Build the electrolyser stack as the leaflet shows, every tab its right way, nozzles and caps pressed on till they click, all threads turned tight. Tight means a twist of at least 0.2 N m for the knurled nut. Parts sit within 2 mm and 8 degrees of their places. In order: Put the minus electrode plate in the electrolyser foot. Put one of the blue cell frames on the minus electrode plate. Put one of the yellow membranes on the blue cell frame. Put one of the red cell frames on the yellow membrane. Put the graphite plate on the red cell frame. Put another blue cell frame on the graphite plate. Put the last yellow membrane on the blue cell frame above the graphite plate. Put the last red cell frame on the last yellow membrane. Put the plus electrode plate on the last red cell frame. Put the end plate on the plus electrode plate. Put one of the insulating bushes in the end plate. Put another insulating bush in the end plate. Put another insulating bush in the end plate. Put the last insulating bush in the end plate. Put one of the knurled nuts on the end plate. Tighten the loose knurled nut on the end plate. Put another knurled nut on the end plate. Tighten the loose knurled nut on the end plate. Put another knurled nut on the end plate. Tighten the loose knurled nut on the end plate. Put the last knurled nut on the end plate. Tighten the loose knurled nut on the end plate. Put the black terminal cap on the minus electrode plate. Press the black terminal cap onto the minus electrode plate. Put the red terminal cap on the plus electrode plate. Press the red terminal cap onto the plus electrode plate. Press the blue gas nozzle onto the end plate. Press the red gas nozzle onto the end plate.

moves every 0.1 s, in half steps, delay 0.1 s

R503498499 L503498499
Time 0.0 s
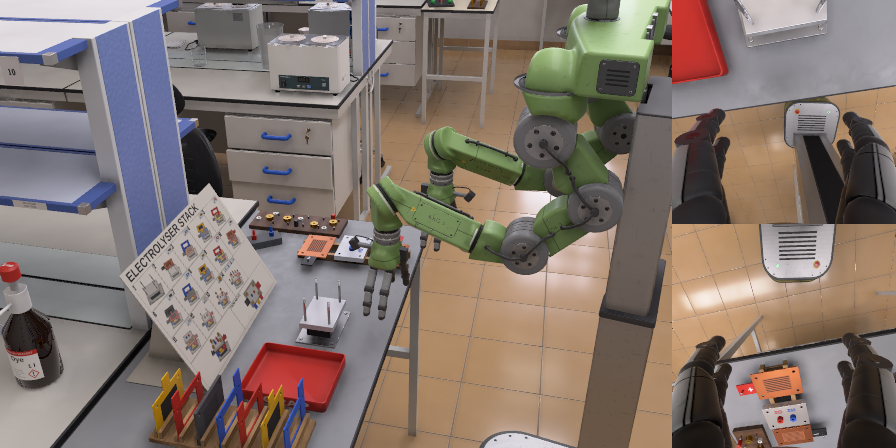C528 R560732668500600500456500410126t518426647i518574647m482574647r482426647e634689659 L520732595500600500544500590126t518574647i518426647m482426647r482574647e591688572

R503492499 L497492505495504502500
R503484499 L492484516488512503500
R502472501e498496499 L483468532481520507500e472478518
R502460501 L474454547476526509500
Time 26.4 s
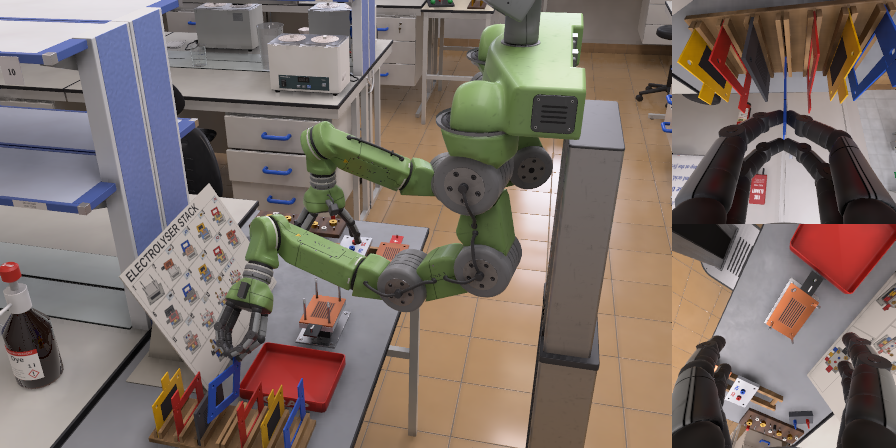C528 R485708618500600500405500468126t518426647i518574647m482574647r482426646e559671621 L440720532467564430591502459000t518506646i518494646m482495646r482505646e527687540

L529504533448544518500
L534506540449548514500
L535508547451550510500
L539510549452552509500
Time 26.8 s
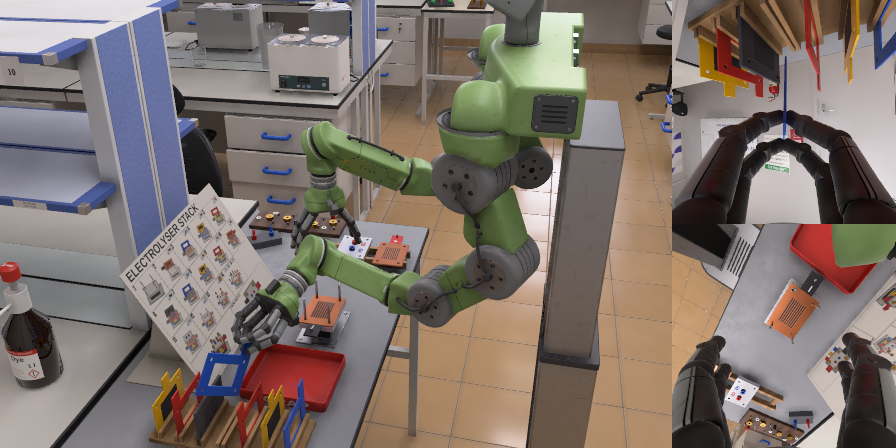C528 R486708618500600500405500468126t518426647i518574647m482574647r482426646e559671621 L446720540438532428574491433000t518506646i518494646m482495646r482505646e542694536

L543510551451552506500
L547512550453552502500
L550512549453552502500
L552514549453554502500
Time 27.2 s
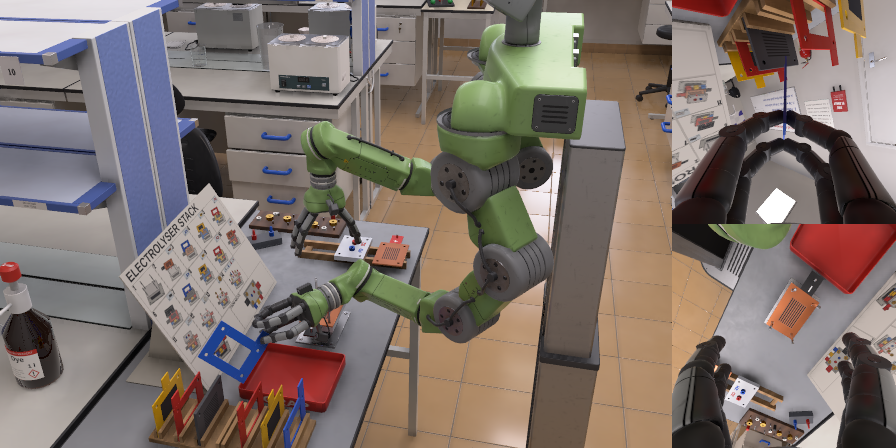C528 R486708618500600500405500468126t518426647i518574647m482574647r482426646e559671621 L454721551414508449546467417000t518506646i518494646m482495646r482505646e554697527

L555516548453554502500
L558516547454554505500
L561514548453554507500
L563514549454554509500
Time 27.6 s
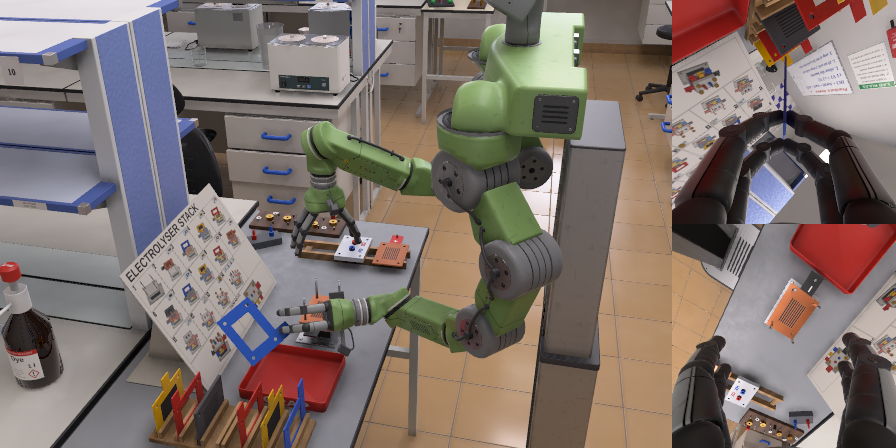C528 R486708618500600500405500468126t518426647i518574647m482574647r482426646e558671621 L465724562401495485515440422000t518506646i518494646m482495646r482505646e562695514

L568516549454554509500
L571516551453554511500
L573516556454554514500
L574516559456554515500
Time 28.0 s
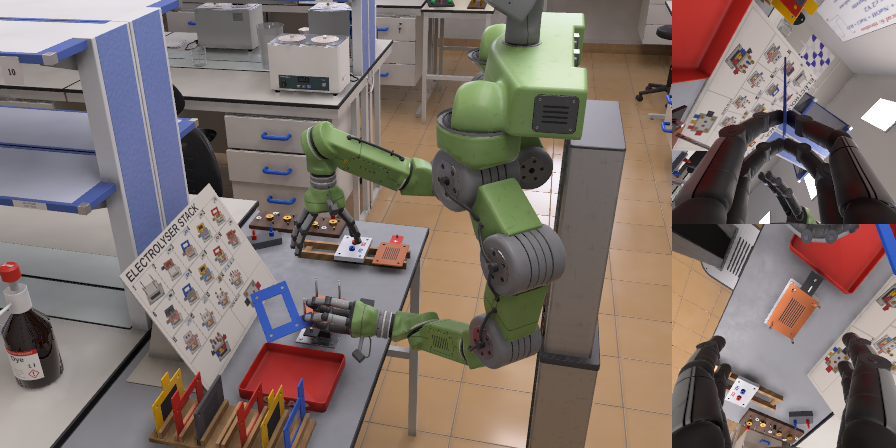C528 R486708618500600500405500468126t518426647i518574647m482574647r482426646e558671621 L479727574404489525495417444000t518506646i518494646m482495646r482505646e566692501

L573516560455552517500
L570516563454550518500
L562518566452546522500
L550518558456540519500
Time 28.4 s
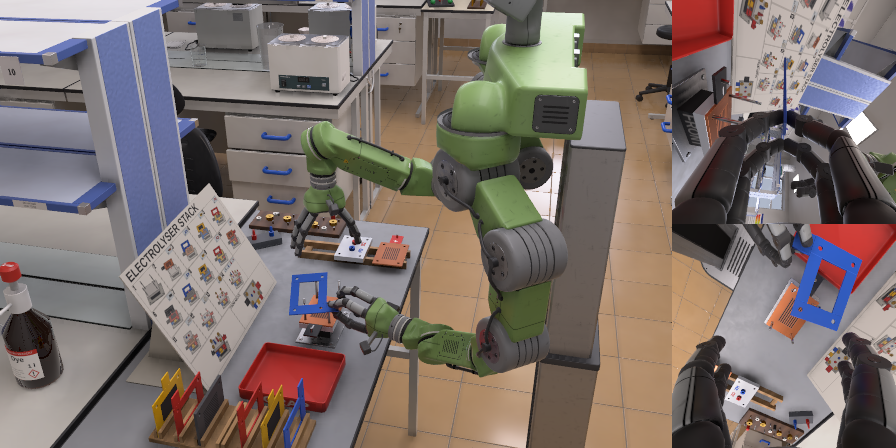C528 R486708618500600500405500468126t518426647i518574647m482574647r482426646e558671621 L495730590423494563493402482000t518506646i518494646m482495646r482505646e568688494

L535514543465530514500
L521508525477518511500
L512504512
Le514532480
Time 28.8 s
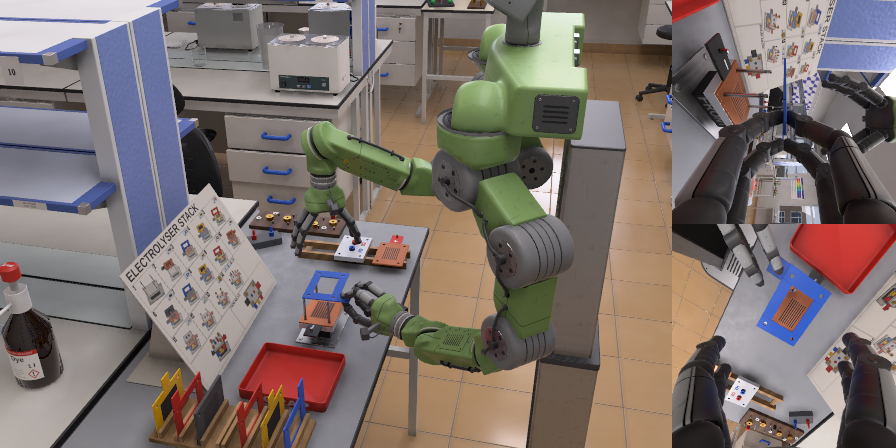C528 R486708618500600500405500468126t518426647i518574647m482574647r482426646e558671621 L500733596432500574500400500000t518506646i518494646m482495646r482505646e569687495

Le515532478
Le515532478
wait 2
L492504512498502499500
L482512520
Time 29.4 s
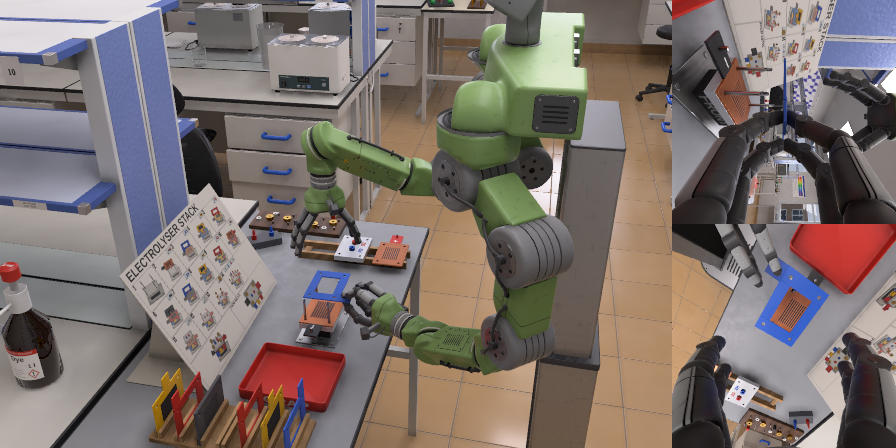C528 R486708618500600500405500468126t518426647i518574647m482574647r482426646e558671621 L500733597433500574500400500000t518506646i518494646m482495646r482505646e569687495

L482516520497502501500
L489518515
L497516507
L501512503
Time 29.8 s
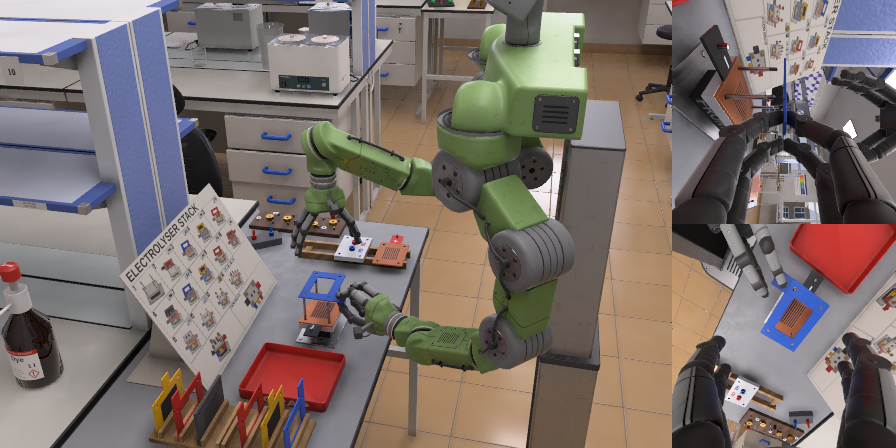C528 R486708618500600500405500468126t518426647i518574647m482574647r482426646e558671621 L496736600434501575500400501000t518506646i518494646m482495646r482505646e570690500

L502510501
L503510499
hold
hold
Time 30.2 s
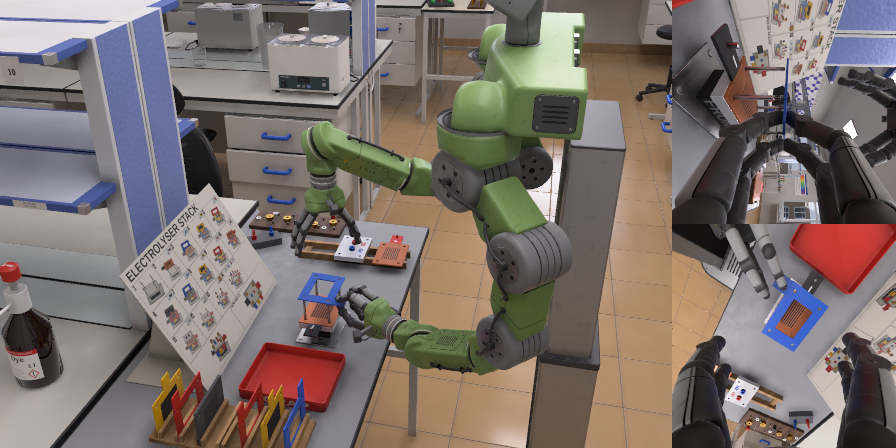C528 R486708618500600500405500468126t518426647i518574647m482574647r482426646e558671621 L496738601434501575500400501000t518507646i518494646m482495646r482505646e569692501

hold
L501504498
L499504497
Le502506496
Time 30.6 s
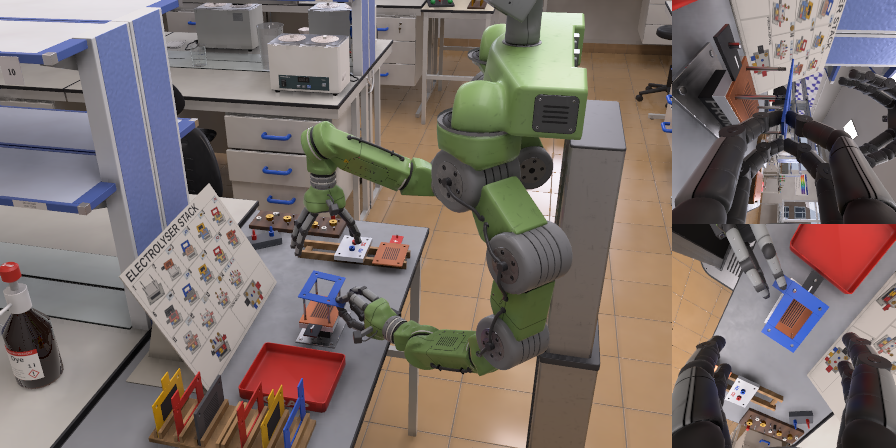C528 R486708618500600500405500468126t518426647i518574647m482574647r482426646e558671621 L496739601434501575501400501000t518506646i518494646m482495646r482505646e569692501

L503498499500498500500
hold
L504498502
hold
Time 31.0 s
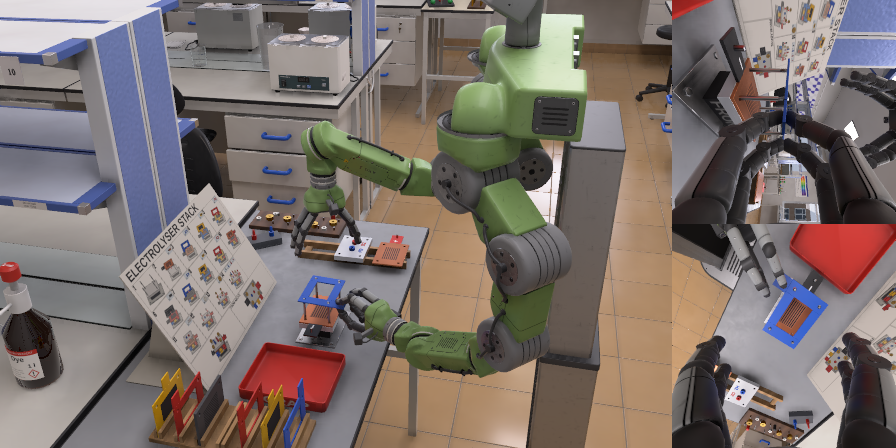C528 R485708618500600500405500468126t518426647i518574647m482574647r482426646e558671621 L496739600433501574500400502000t518506646i518494646m482495646r482505646e569692500

L503498503
hold
L501500503
L500500500
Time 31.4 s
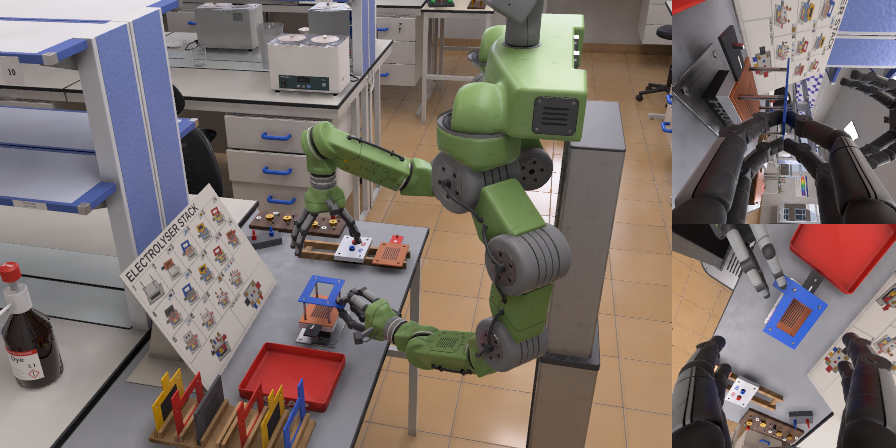C528 R486708618500600500405500468126t518426647i518574647m482574647r482426646e558671621 L496739600433501574500400501000t518506646i518494646m482495646r482505646e569692500

L500498500
hold
L503498499
hold
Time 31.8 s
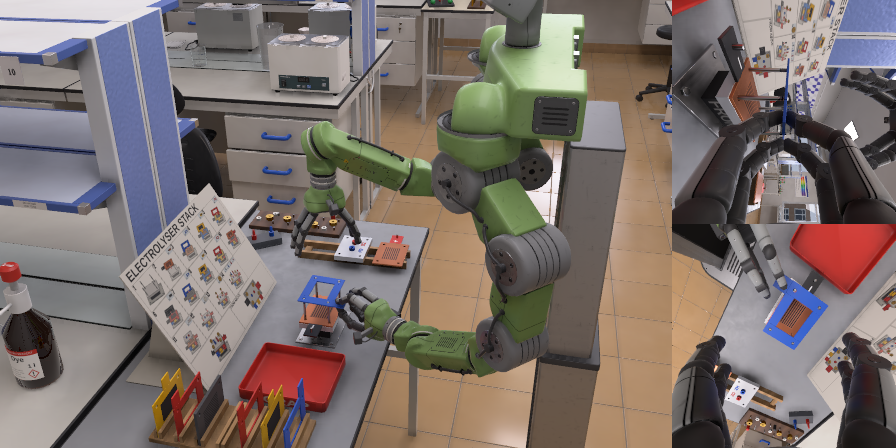C528 R486708618500600500405500468126t518426647i518574647m482574647r482426646e558671621 L496739600433501574500400501000t518506646i518494646m482495646r482505646e569693501

hold
hold
L502502501500500496500
L502502501498502490500
L502504501
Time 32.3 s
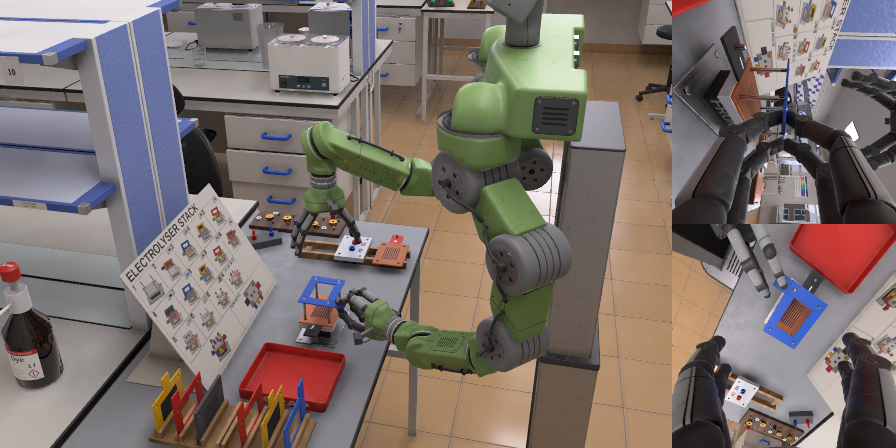C528 R486708618500600500405500468126t518426647i518574647m482574647r482426646e558671621 L496740600433503574498400502000t518506646i518494646m482495646r482505646e569692500

L502506501499500497500
L503508499
hold
L502504501
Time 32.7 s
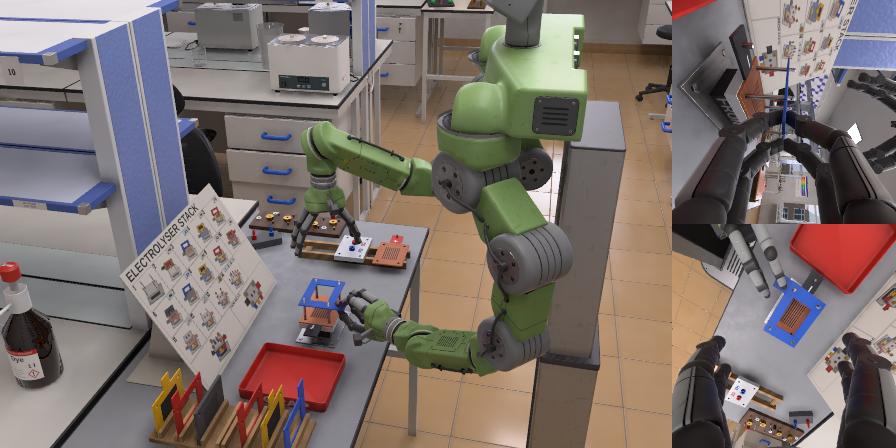C528 R486708618500600500405500468126t518426647i518574647m482574647r482426646e558671621 L496741600434505575495400503000t518506646i518494646m482495646r482505646e569692500

L502502501
L502502501
hold
L500502500
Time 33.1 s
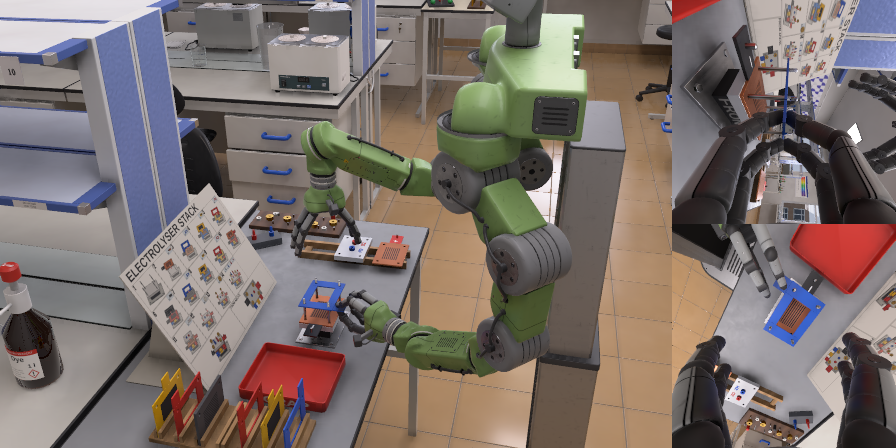C528 R486708618500600500405500468126t518426647i518574647m482574647r482426646e558671621 L496742600434505575495400502000t518506646i518494646m482495646r482505646e569692501

L500502500t500478487i500533478
hold
L503502499
hold
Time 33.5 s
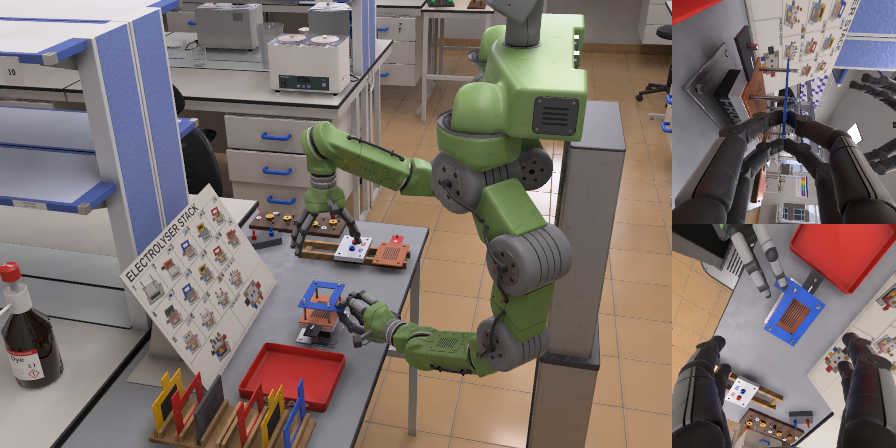C528 R486708618500600500405500468126t518426647i518574647m482574647r482426646e558671621 L496742600434505575495400502000t518506646i518494646m482495646r482505646e569693501

hold
hold
L502508501
L502516501
L502520501
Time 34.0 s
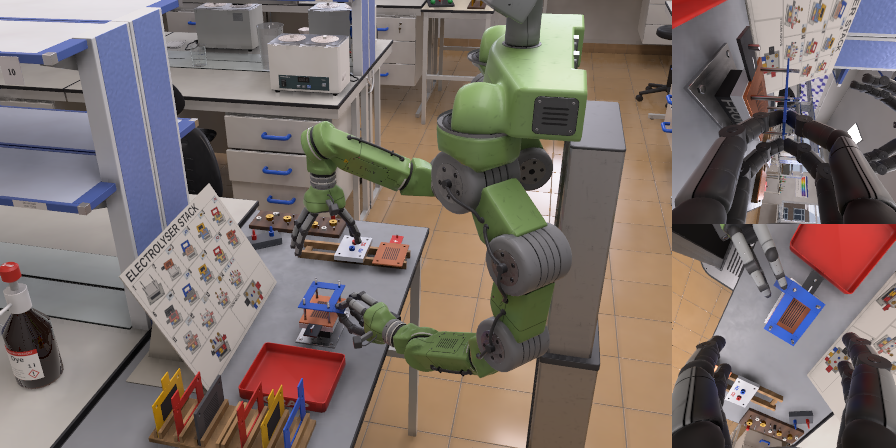C528 R486708618500600500405500468126t518426647i518574647m482574647r482426646e558671621 L496743600434505575495400503000t518506646i518494646m482495646r482505646e569693501

L502520501
L502522501
L502522501
L502520501
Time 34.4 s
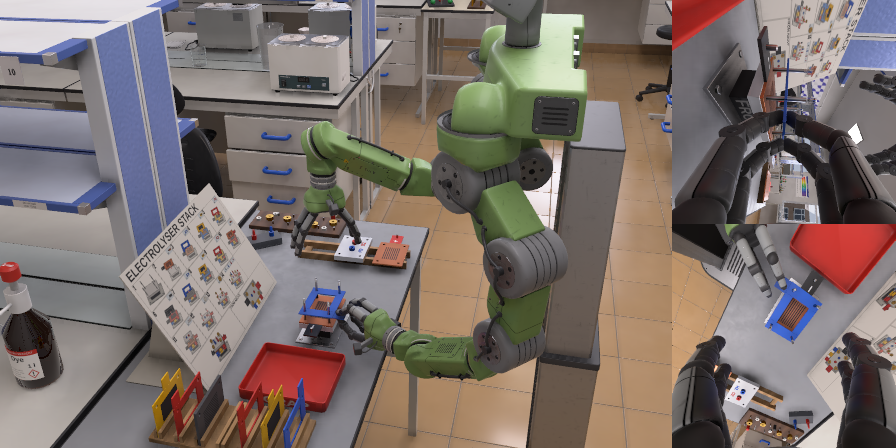C528 R486708618500600500405500468126t518426647i518574647m482574647r482426646e558671621 L496748600434505575495400502000t518506646i518494646m482495646r482505646e568695503

L503520499
L502514501
L502512501
hold
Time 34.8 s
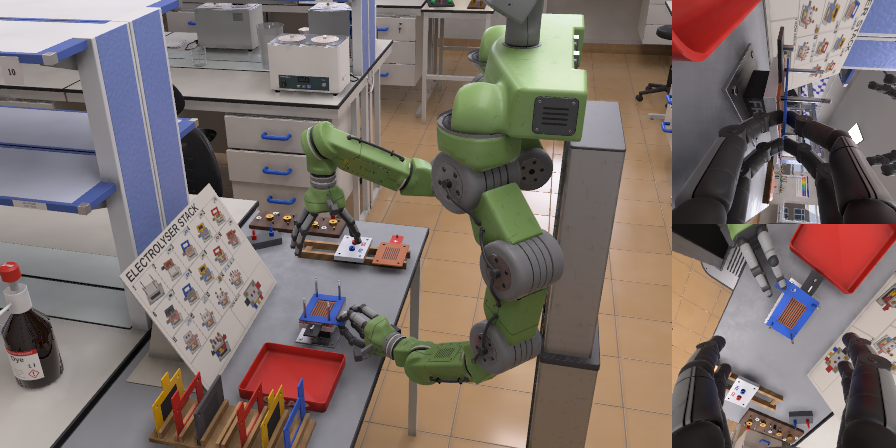C528 R486708618500600500405500468126t518426647i518574647m482574647r482426646e558671621 L496752600434505575495400502000t518506646i518494646m482495646r482505646e567697505

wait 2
Lt500488494i500518490m500517491r500483491
Lt500501500i500501500m500501500r500499500
Li500499500m500499500r500501500
L502500501t500502500i500499500m500499500r500501500
Li500499499m500499499r500501499
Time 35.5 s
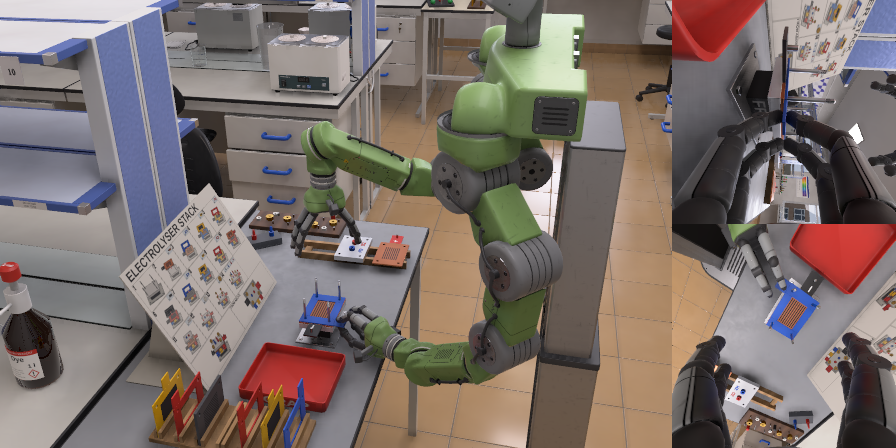C528 R486708618500600500405500468126t518426647i518574647m482574647r482426646e558671621 L496753600434505575495400502001t518508646i518492647m482493646r482507646e567697505

Lt500502499i500498499m500498499r500502499
Lt500507500i500492500m500493500r500507500
Li500493500
Lt500504501m500494501r500506501
hold
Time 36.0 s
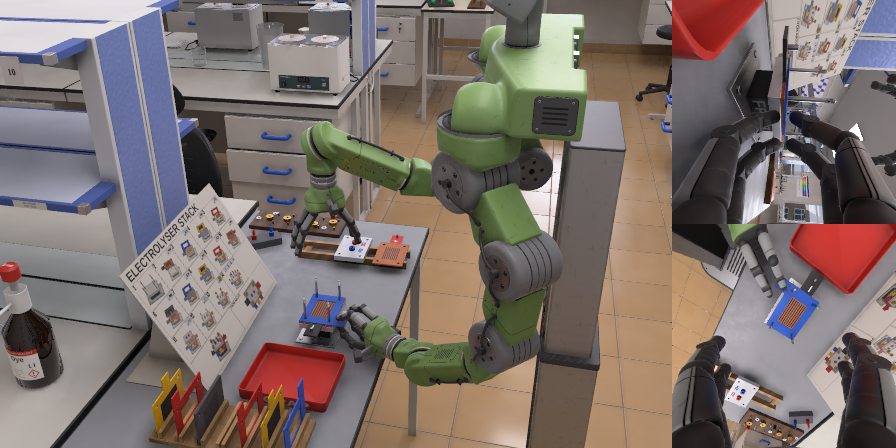C528 R486708618500600500405500468126t518426647i518574647m482574647r482426646e558671621 L496753601434505575495400502012t518515646i518486646m482488646r482512646e566697505

hold
L503498497m500499500r500501500
L508498493
L511500490
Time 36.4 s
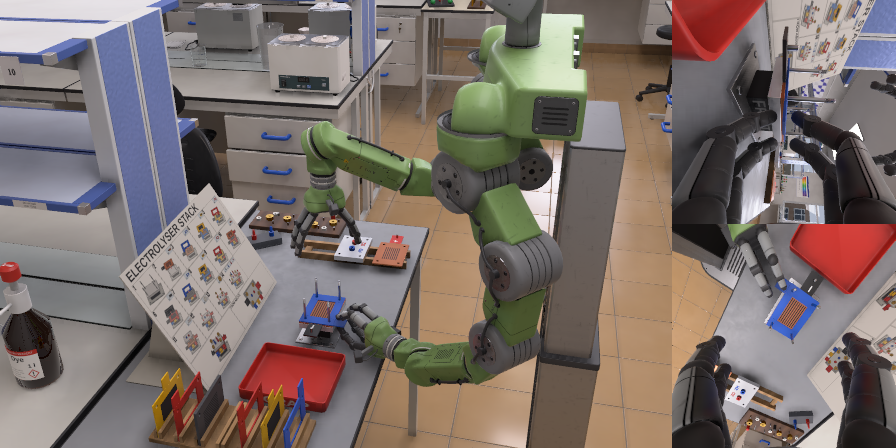C528 R486708618500600500405500468126t518426647i518574647m482574647r482426646e558671621 L497753600434505575495400503015t518515646i518484646m482485647r482515647e567697505

L516500483
L523498473501500498500
L521494464510494489500
L511486463523486478500
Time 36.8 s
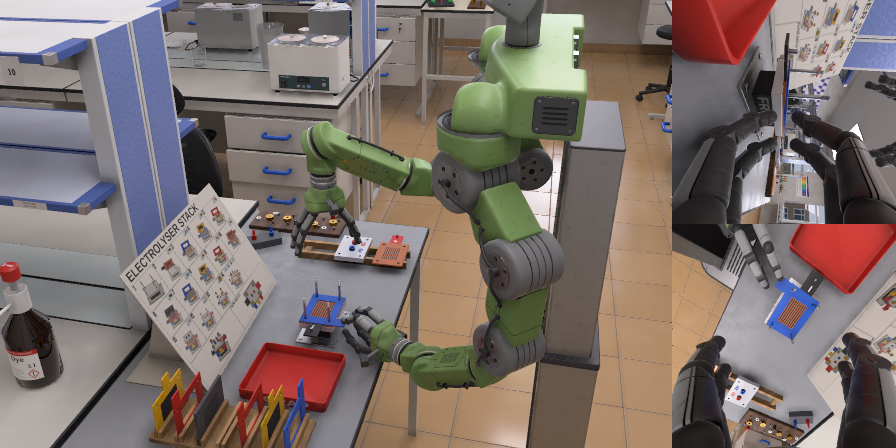C528 R486708618500600500405500468126t518426647i518574647m482574647r482426646e558671621 L500753595433506574493400502015t518515647i518484646m482485646r482515646e568696501

L495478463536478470500
L484474458542472467500
L476472456546468466500
L470470455546464468500
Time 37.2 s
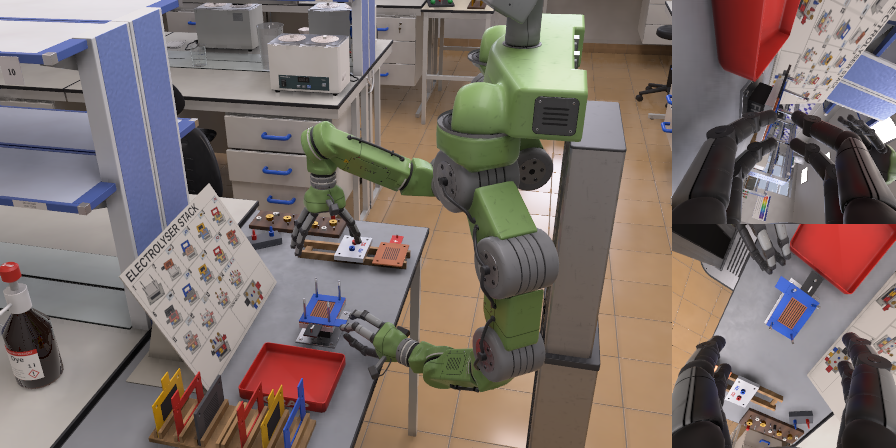C528 R486708618500600500405500468126t518426647i518574647m482574647r482426646e558671621 L498748586423504564473407473015t518515647i518484646m482485646r482515646e566693494

L466468454545460470500
L464468455543456474500
Re500498500 L461468456542454475500e491512496
L460470453541452477500
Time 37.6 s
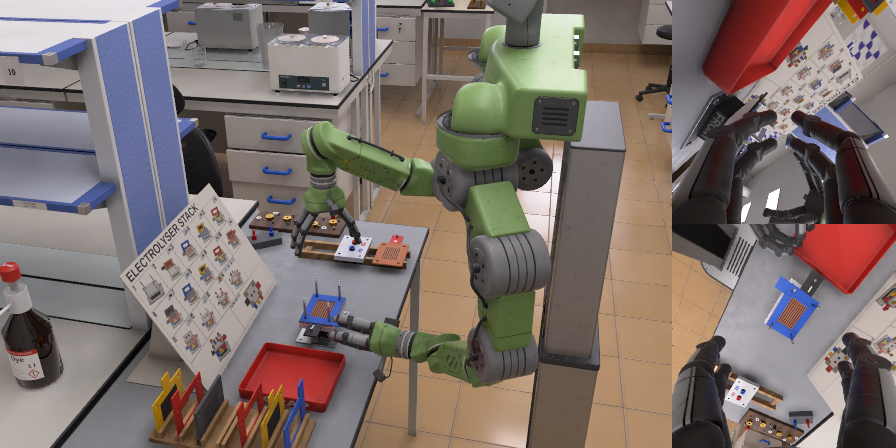C528 R485708618499600500405500468126t518426647i518574647m482574647r482426646e558671621 L489741575407505537469432434015t518515647i518484646m482485646r482515646e562693491

L460470453541450477500
L460470453539448478500
L460472453538446480500
L460472453537444482500
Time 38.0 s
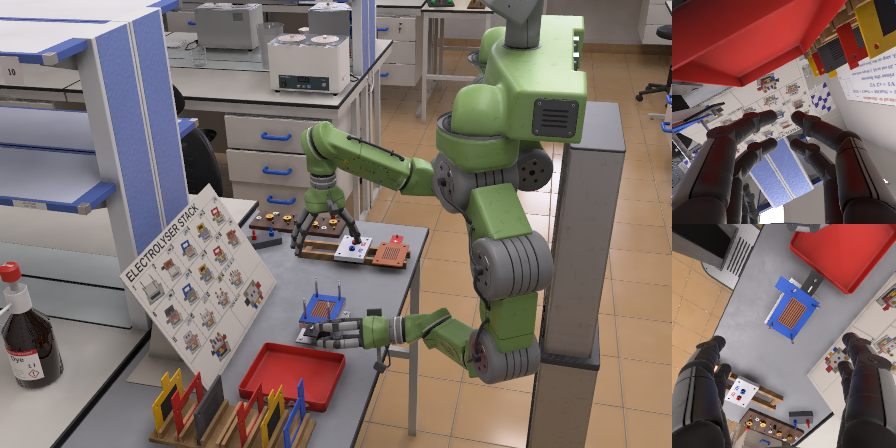C528 R486708618500600500405500468126t518426647i518574647m482574647r482426646e558671621 L482736565401514509486455412015t518515647i518484646m482485646r482515646e564693493

L463472452534444483500
L464474450534444483500
L464474448536442484500
L465476446534442485500
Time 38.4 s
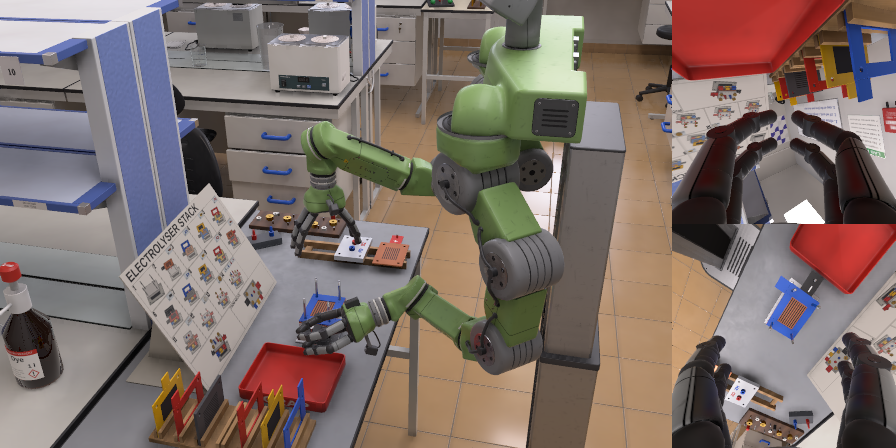C528 R486708618500600500405500468126t518426647i518574647m482574647r482426646e558671621 L474732553407528476518479404015t518515647i518484646m482485646r482515646e566695501

L465476446534442485500
L466478445534442485500
L468480445532442484500
L469482444532444484500
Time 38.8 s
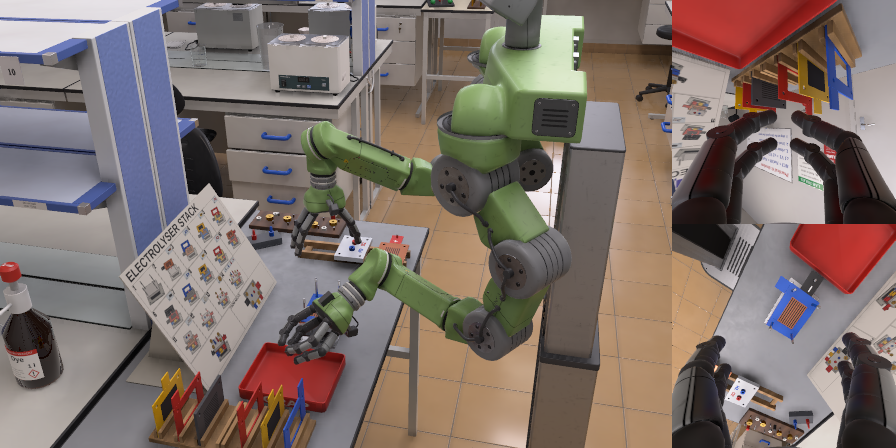C528 R486708618500600500405500468126t518426647i518574647m482574647r482426646e558671621 L467728540430550449559499419015t518515647i518484646m482485646r482515646e564696517

L471486443533444482500
L473490439533444480500
L475496440533446480500
L478500443534448478500
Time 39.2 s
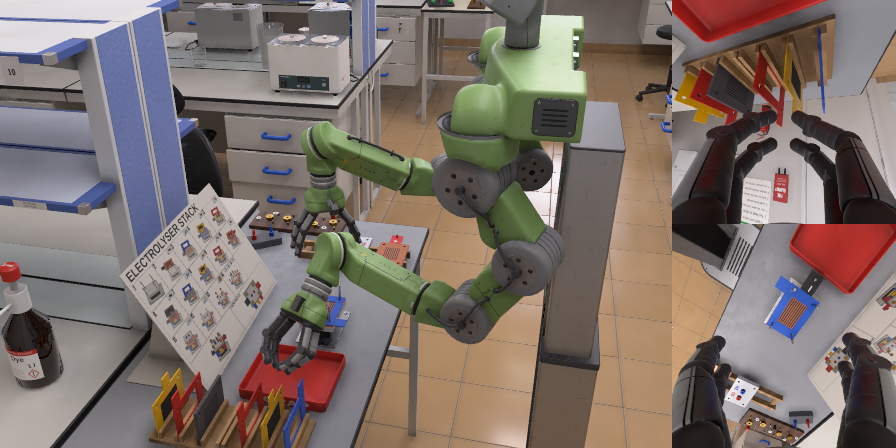C528 R485708618500600500405500468126t518426647i518574647m482574647r482426646e558671621 L461727527461571442586505449015t518515647i518484646m482485646r482515646e553695528

L482502452532456479500
L488502464524470482500
L495502478514482489500
L500500491507492494500
